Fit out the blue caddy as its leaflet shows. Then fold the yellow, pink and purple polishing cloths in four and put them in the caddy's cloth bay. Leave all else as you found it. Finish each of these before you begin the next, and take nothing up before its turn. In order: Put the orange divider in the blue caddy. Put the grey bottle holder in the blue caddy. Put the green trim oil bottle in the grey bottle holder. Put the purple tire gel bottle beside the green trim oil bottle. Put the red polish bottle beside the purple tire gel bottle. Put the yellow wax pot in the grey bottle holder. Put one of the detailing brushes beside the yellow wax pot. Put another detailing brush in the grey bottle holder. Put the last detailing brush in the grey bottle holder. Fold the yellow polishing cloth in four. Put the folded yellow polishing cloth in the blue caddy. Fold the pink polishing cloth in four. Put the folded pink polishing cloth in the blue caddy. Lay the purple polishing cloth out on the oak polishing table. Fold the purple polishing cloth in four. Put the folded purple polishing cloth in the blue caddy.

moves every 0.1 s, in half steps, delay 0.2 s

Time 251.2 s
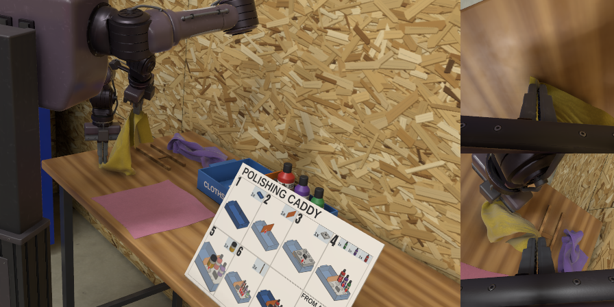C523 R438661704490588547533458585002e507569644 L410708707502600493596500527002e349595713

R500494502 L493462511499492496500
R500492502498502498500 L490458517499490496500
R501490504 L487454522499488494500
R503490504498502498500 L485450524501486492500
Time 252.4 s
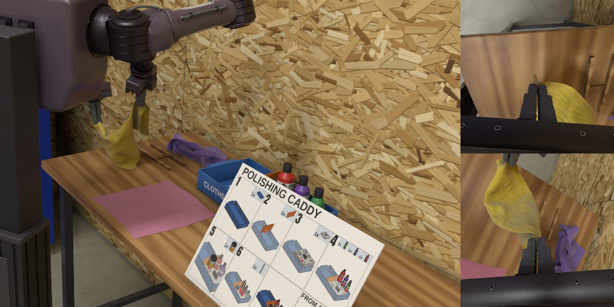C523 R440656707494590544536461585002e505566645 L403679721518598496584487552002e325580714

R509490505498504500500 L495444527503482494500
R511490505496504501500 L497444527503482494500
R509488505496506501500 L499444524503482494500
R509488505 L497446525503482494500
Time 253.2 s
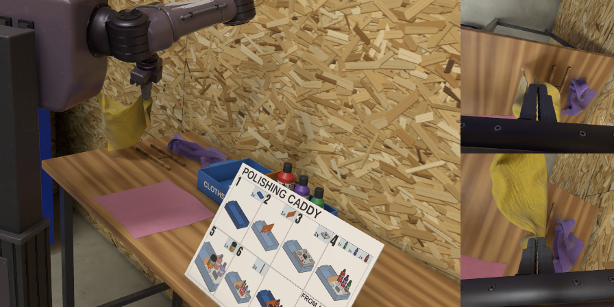C523 R444651710496592539543466584002e505563645 L401655734528596507564476573002e312572709

L501488504502496500500
hold
hold
hold
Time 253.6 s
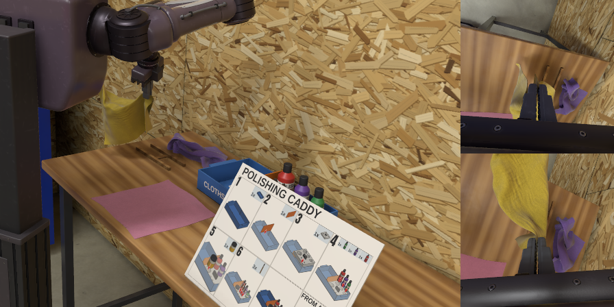C523 R444651711497592539543467584002e505563645 L401652735529595509561475575002e311571709

hold
hold
hold
L501500496
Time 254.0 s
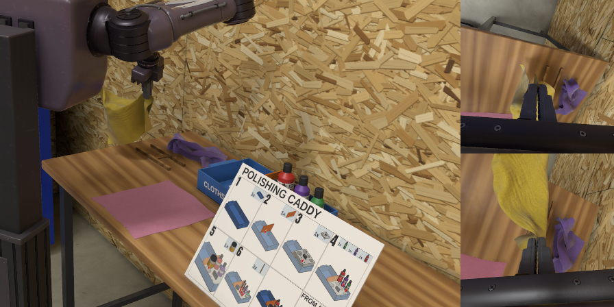C523 R444651711497592539543467584002e505563645 L401652735529595509561474575002e311571709

hold
hold
hold
hold
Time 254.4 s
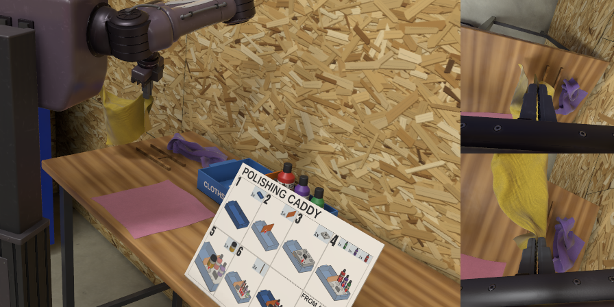C523 R444651711497592539543467584002e505563645 L401652735529595509561475575002e311571709

hold
hold
hold
hold
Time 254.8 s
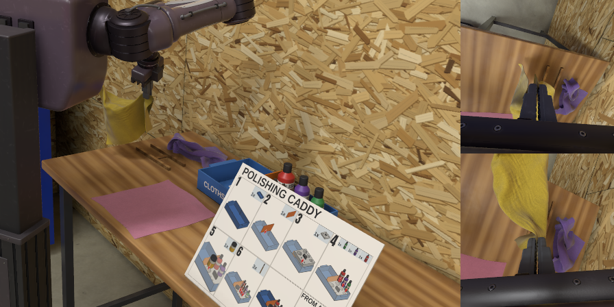C523 R444651711497592539543467584002e505563645 L401652735529595509561475575002e311571709

hold
hold
hold
hold
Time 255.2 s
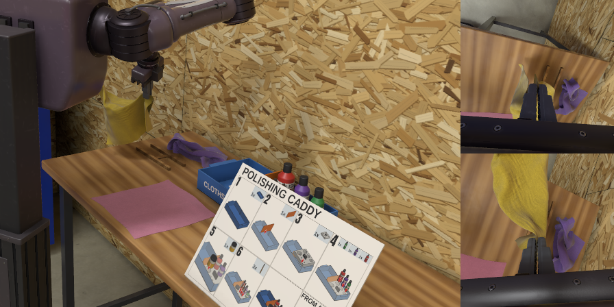C523 R444651711497592539543467584002e505563645 L401652735529595509561475575002e311571709

hold
hold
R502504498 L502502498
R506510497 L506508499498498500500
R510516499 L510516499
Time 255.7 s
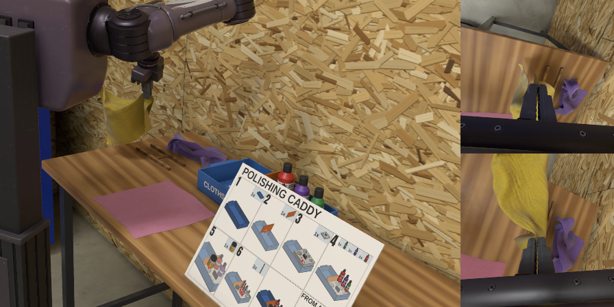C523 R444651711497592539543467584002e505563645 L401652735529595509561475575002e312571709

R514520498498500500500 L514522498498498500500
R512526496496500503500 L514524496498496502500
R507528491496500503500e504514499 L509526493498496502500
R502528486e499510504 L502528486498498502500
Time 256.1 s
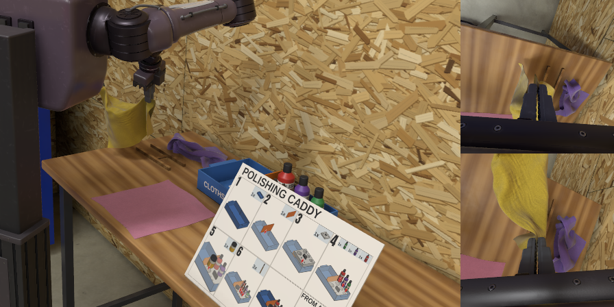C523 R446655711496593537543468584002e506566644 L404656736528596507560476576002e315573710

R497528480498500500500 L496526482496498503500
R489526475496500501500 L491524477
R486524474496500501500 L486522474498498502500
R484524474496500503500 L484522472498500502500
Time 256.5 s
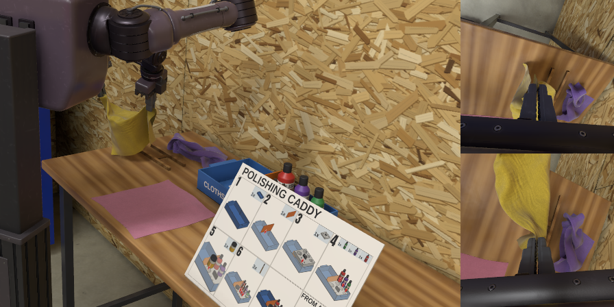C523 R447662708495593535544470585002e506569645 L404663733526596506559479578002e316576711

R486524472494500503500 L484524472498500502500
R486524472 L484524474498500502500
R486524472496500501500 L484524474498500502500
R486524474496500501500 L484524472497500504500
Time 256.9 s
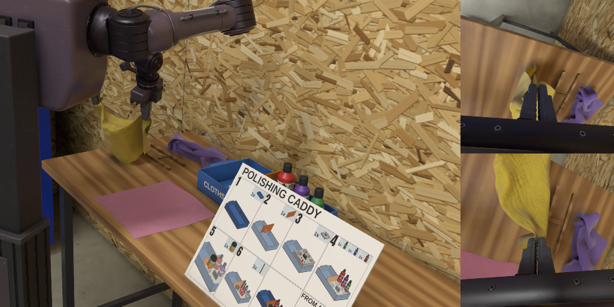C523 R443668702494595532544474586002e506572646 L401668727525597505560481578002e314578710

R484524472496500503500 L484522472
R484524472496500503500e493512511 L484522474498500502500
R486524472496500501500e491508511 L484524474498500502500
R484524472496500501500 L484524472498500502500e502506500
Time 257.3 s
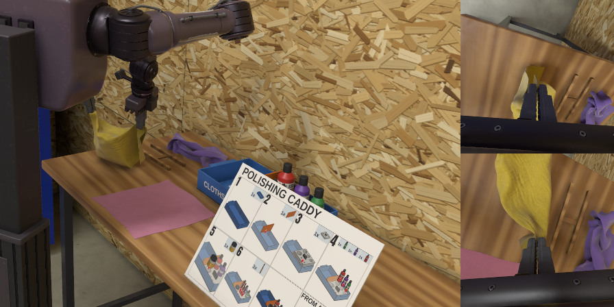C523 R440674697493595529544477586002e505575648 L397674722522597503560484578002e313580710

R484524472496502503500 L484522472498498502500
R486522472496502503500 L484522474498500502500
R486524472496500501500 L484524474496500503500
R484524474496500501500 L484524472
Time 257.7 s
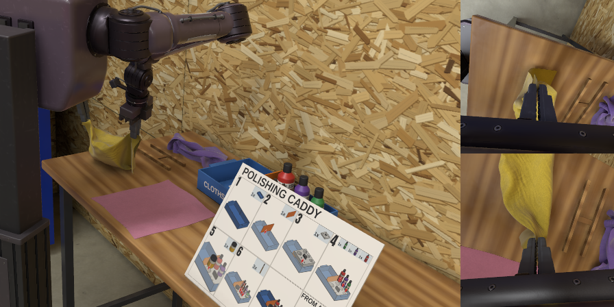C523 R437679691493596527545480587002e504578649 L394679716521598501560486579002e311582709

R484524472496500501500 L484524472498500502500
R486524472496500501500 L484524472499500504500
R486522472496500503500 L486522474
R487520476496500503500 L489518477498500502500
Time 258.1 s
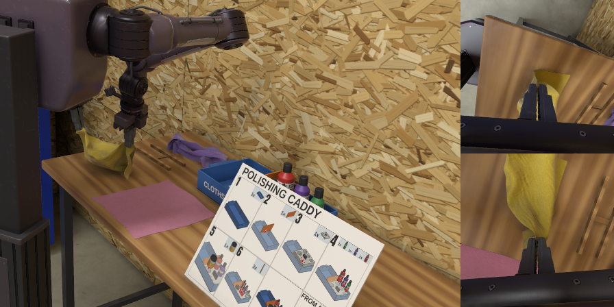C523 R433685685492597524545482587002e502582651 L390685710519598499560489579002e310585708

R489516479 L489516479498500502500
R492512485498500500500 L492512485
R494508489 L494508489
hold
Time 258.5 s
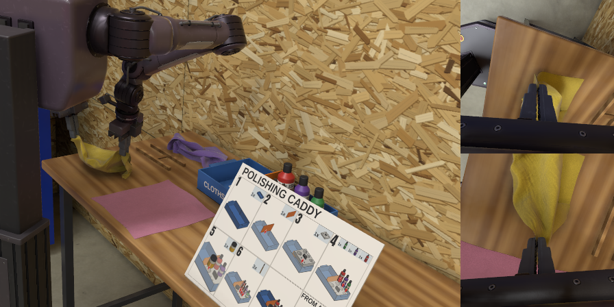C523 R431689680491597521545485588002e501586652 L388689706517599498560491579002e310587708

R499500496
L500498498
hold
hold
hold
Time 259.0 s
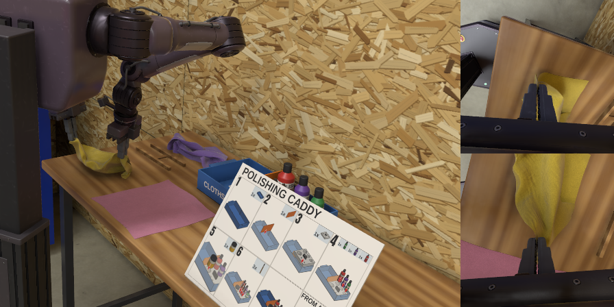C523 R430690680491597521545485588002e501586652 L387690705517599499560491579002e309587708

hold
R500500498
R496506497 L499500496498496500500
R491512493498498500500e489504509 L497502496498492500500
R487520492498498498500e482510516 L496504497498486500500
R485528490497498496500e478518519 L496504497496482501500
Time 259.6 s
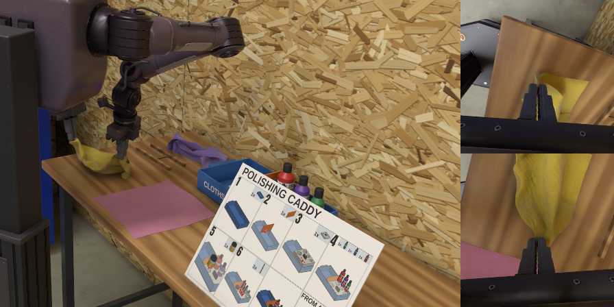C523 R429692679491598520545486588002e500587653 L387690705517599498558492581002e309587708

R480530488e476524517 L494506497494478499500
R480528488500498498500 L493508495494476499500
R486524488498498498500 L493508493496474499500
R491516491498498498518 L495506495496472499500e496502497
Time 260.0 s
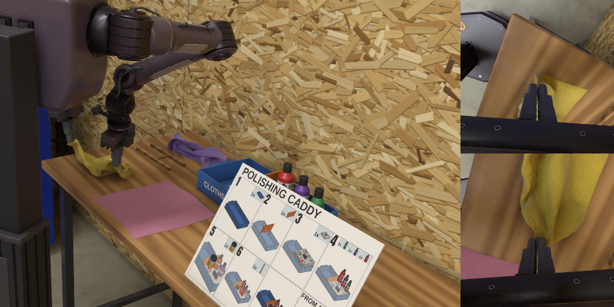C523 R425698677493598519543486589002e495592657 L385692705518598497544495590002e307589706

R495508495 L495508495494472499500
R500500498500500500519 L493508495494474499500
R502492498 L494506497496478499500
R502482500500496500517 L496504497498482500500
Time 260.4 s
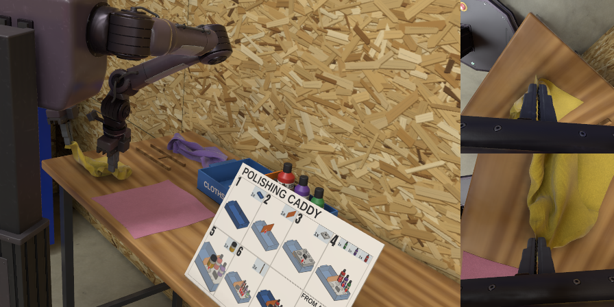C523 R424701677494598518542487590006e493593658 L384694704519598497524499597002e305590705

R502474502500494500500 L497504496498486500500
R503468504500492500500 L497502496498490500500
R501466510500488500500 L499500496
R500468516500484500504
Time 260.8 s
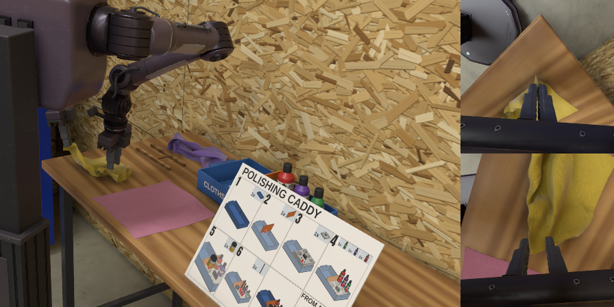C523 R424695677493598517539487591023e494590658 L383695704520598497513500599002e304591704

R501474524498478500500
R500482530496474501500
R499492538496472499500e490478513
R499500542498468498500e480482517
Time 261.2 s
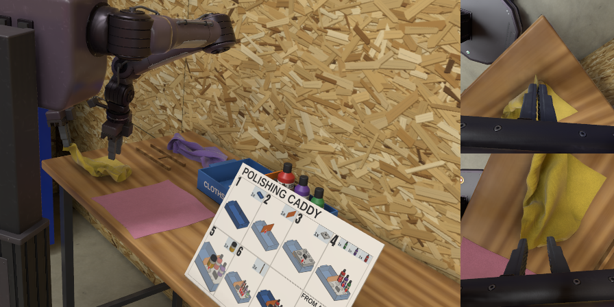C523 R424690683490598514524488596027e494585658 L383695704520598497513500599002e304591704

R500500544498466498500
R499500542496468499503
R499500542496468499500
R501502540496468499500
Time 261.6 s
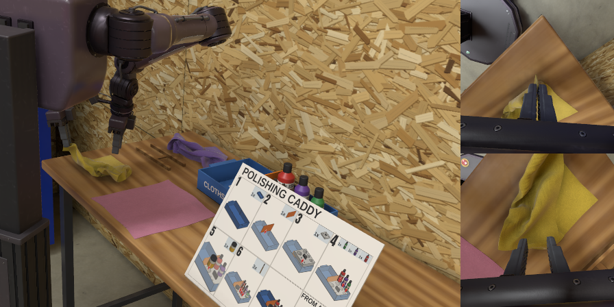C523 R424690693489599509499491600027e490582662 L383695704520598497513500599002e304591704

R499504540496468499500
R495508539498468498500
R489514536498468498500
R486518532497468496500
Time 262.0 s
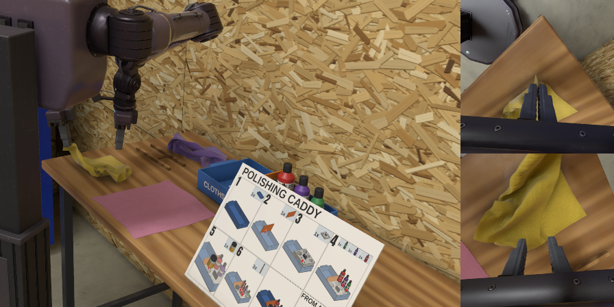C523 R423691703488599503474494596030e483581666 L383695704520598497513500599002e304591704

R482522531499468496500
R478526529499468496500e436510522
R475530527499468496500
R477528527499468496500
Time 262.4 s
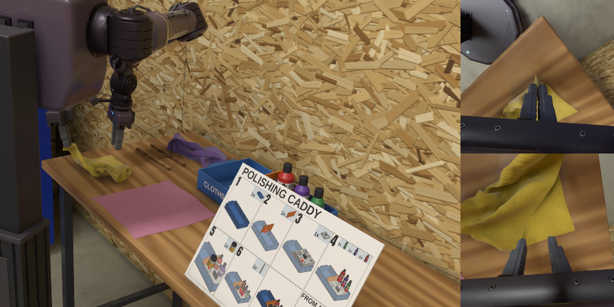C523 R419697710491600498450497587030e471583672 L383695704520598497513500599002e304591704

R479524523499472496500e445534509
R482520518500476498500e458540503
R489516511500484498500e468532500
R493510509500490498500e472524500
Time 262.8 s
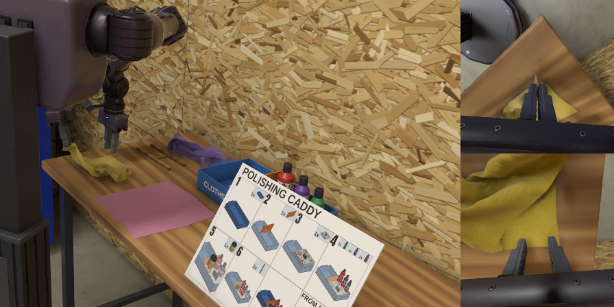C523 R414703716494600495432500574030e459589674 L383695704520598497513500599002e304591704

R497504504500494500500
R500500498
hold
hold
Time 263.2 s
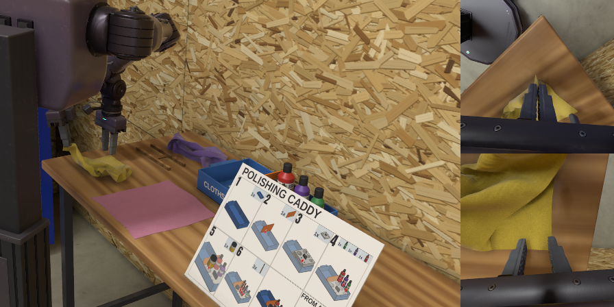C523 R413704718495600494429500570030e456592674 L383695704520598497513500599002e304591704

hold
hold
hold
R503496496
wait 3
R500502498
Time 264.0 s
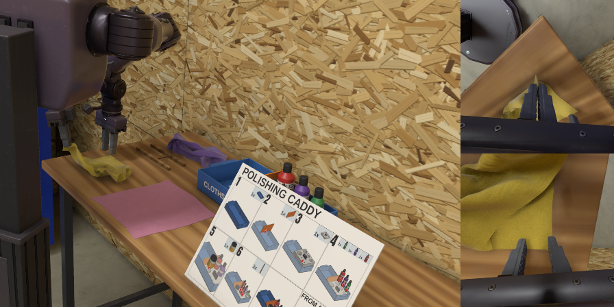C523 R413704718495600495429500570030e456591674 L383695704520598497513500599002e304591704

R500508498
R502512498e494522497
R502514498e497526492
R502516498502500500500
R504514497
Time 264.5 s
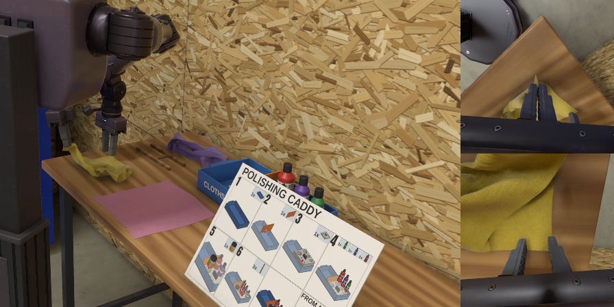C523 R413706718495600495429500570030e456595673 L383695704520598497513500599002e304591704

R502510498
R500508498
R500504498
hold
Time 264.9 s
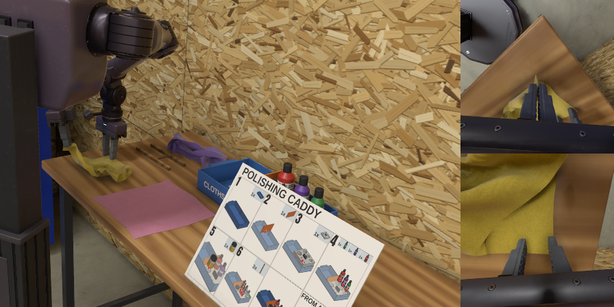C523 R413709718495600495429500570030e454597673 L383695704520598497513500599002e304591704

hold
hold
R501500496
R501502496
R501504496
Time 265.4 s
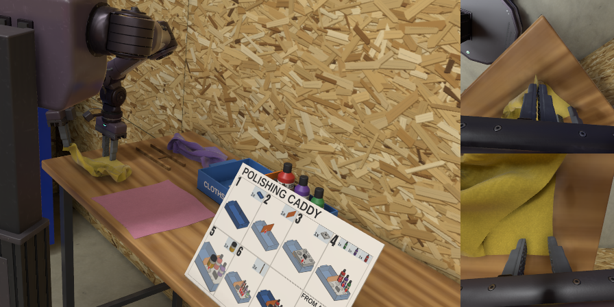C523 R413710718495600495429500570030e454597673 L383695704520598497513500599002e304591704

R501504496
hold
hold
R501504496500498500493
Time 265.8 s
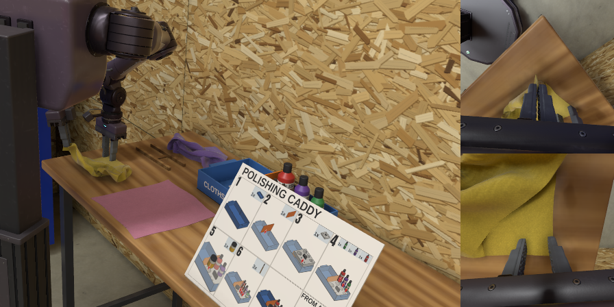C523 R413710718496600496429500570030e454598673 L383695703520598497513500599002e304591704

hold
hold
hold
hold
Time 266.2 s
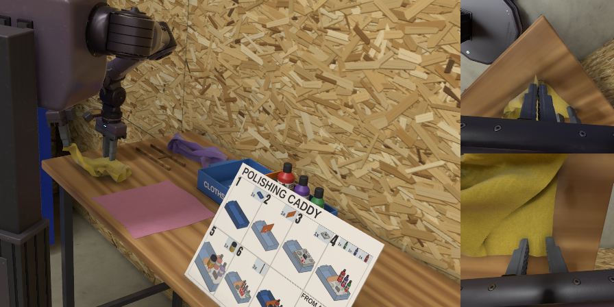C523 R413710718496600496428500570023e454598673 L383695704520598497513500599002e304591704

hold
R501504496500500502494
hold
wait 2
R501502496500500500493
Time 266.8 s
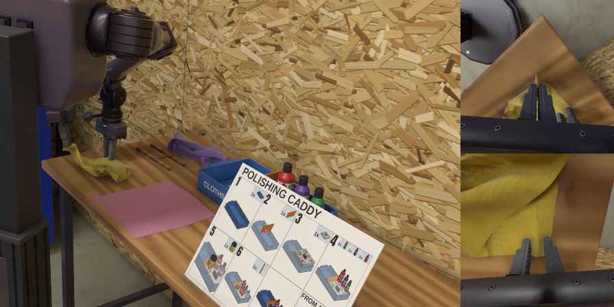C523 R413710718495600496428500570018e454597673 L383695704520598497513500599002e304591704

hold
R499504496
hold
R499504496500500500497
R499502496498500500497
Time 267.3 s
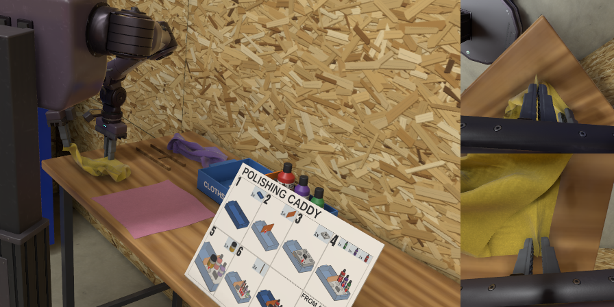C523 R413710718496600496428500570011e454597673 L383695704520598497513500599002e304591704

hold
R501504496
R501504496500500502495
hold
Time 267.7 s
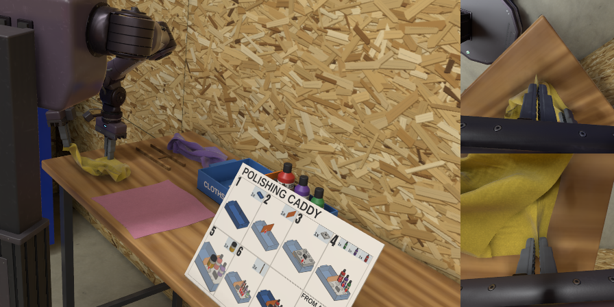C523 R413710718496600495428501570006e453598673 L383695704520598497513500599002e304591704

R501502496
hold
hold
hold
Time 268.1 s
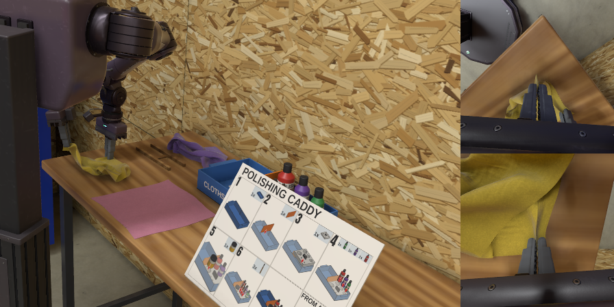C523 R413710718495600495428500570002e454598673 L383695704520598497513500599002e304591704

R501504496
hold
hold
R501502496
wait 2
R501498496500502500500 L500496498500498500500
R501494496 L500494498500496500500
R502488498502504500500 L502492498500494498500
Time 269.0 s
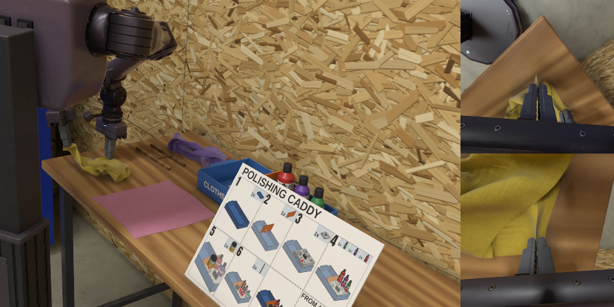C523 R413710718495600495428500570002e454598673 L383695704520598497513501599002e304591704

R502482498502506500500 L501490496500492498500
R505474495500508500500 L501486496500490500500
R509466495498514500500 L500482500502490502500
R513462492498518502500 L500478502502490502500
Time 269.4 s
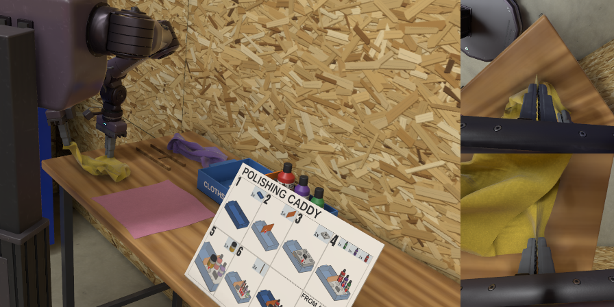C523 R413707718495600496431500572002e457595673 L383693703521598498508501600002e302591703

R517460490500522502500 L500476502500490502500
R523454489500528502500 L500474502500490502500
R526450486498530502500 L498472502500490502500
R526450486496530503500 L498472502501492504500
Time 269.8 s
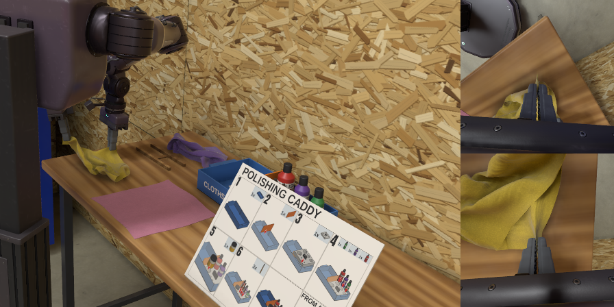C523 R416699717493600496443499582002e466591672 L383689704520598500500500600002e301589703

R526450486498532502500 L499472504499492504500
R527450488498532502500 L499472504498490502500
R526450486498532502500 L498472502500492502500e506484503
R524452483498530502500 L501470504503496504500
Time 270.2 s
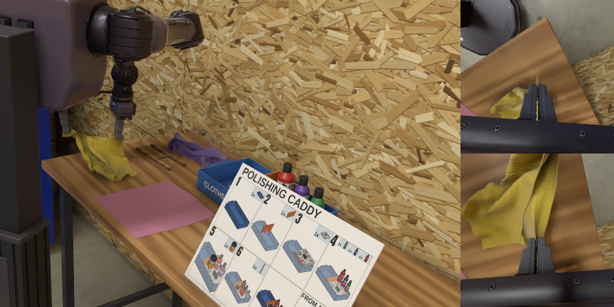C523 R421689715491600497461499592002e475588670 L382683706518598501494500600002e301587703

R521452477500530502500 L501468504501502504500
R520452471500532502500e540478479 L503464506500510502500
R520454467502532500500 L503460508502516502500
R515454462502530500500 L505458507504522501500
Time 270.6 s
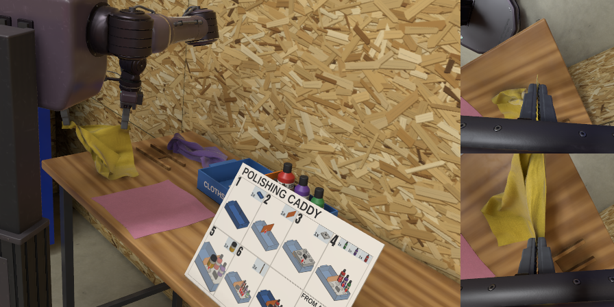C523 R427677711489599499488499599002e487582664 L382676707516599501492500600002e302582704

R514456456502530500500 L505458509504528503500
R514454456502532498500e529462476 L506456511503532504500
R514456456502532498500e523446479 L507456509502532502500
R510458456502530498500e519454479 L505458509504530501500
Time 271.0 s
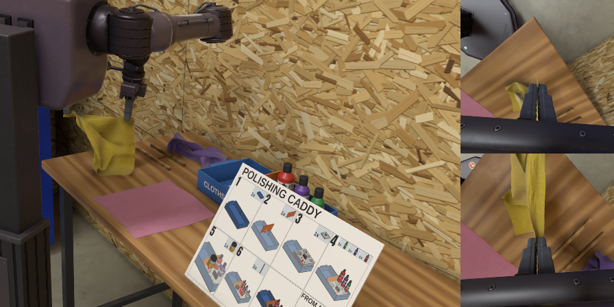C523 R430667703489599504512497599002e495577658 L383667710515599501511497599002e303578705

R508462455502530498500e518466480 L507460509504530501500
R504466453504532497500e512466482 L509464507504532501500e511470507
R500468454504532497500e502462488 L511468507506532499500e513462504
R496472454503530496500e493458495 L513472506506530499500e515472506
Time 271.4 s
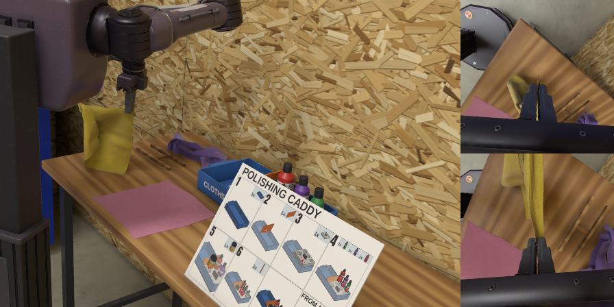C523 R432658693493599509535495594002e499567653 L384658712514599500535495594002e304573705

R490476455503530496500e486456502 L513476504506530499500e513484504
R486478455503532496500e480454505 L513478504508530499500
R486480455503532496500e475458507 L515478504508530499500
R489482459503526496500e477468507 L514482502506526499500e512480502
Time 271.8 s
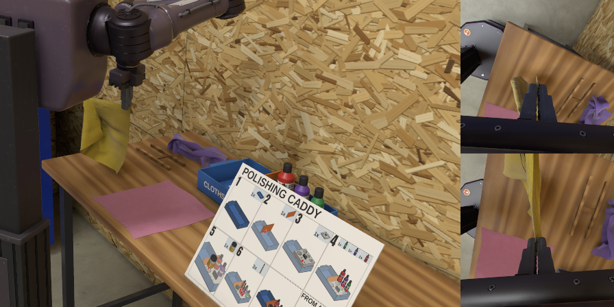C523 R431652684498599513556490582002e497557652 L387652714515599501556491582002e306568706

R490486467502522498500e478470505 L512484502504522499500e510474501
R493490475502518498500e480474505 L508488501504516499500e508482503
R495492480502512498500e484478502 L506492499502510500500e504492503
R498496488e492488499 L504496497502506500500e504498503
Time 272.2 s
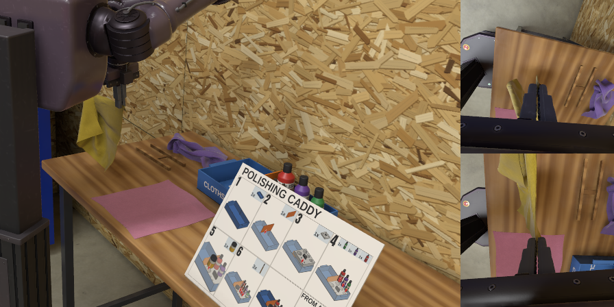C523 R428649676503599515570487570002e491550654 L390648715516599503570487570002e308564706

Le502498502
L500498500
hold
hold
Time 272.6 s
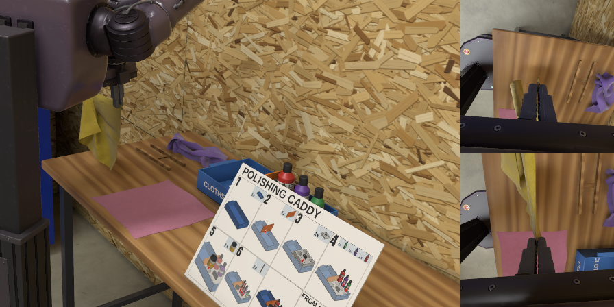C523 R428648675505599516573486567002e490548654 L391648715516599503573486567002e308563706

R501498496
hold
hold
hold
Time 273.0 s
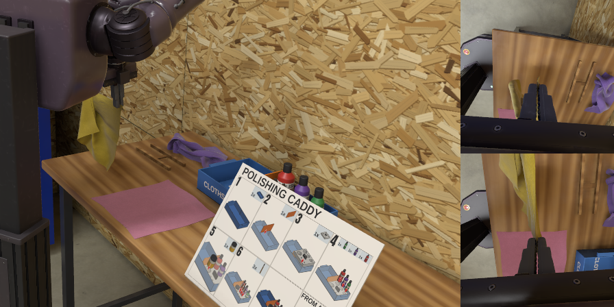C523 R428648675505599516573486567002e490548654 L391648715516599503573486567002e308563706

hold
hold
hold
hold
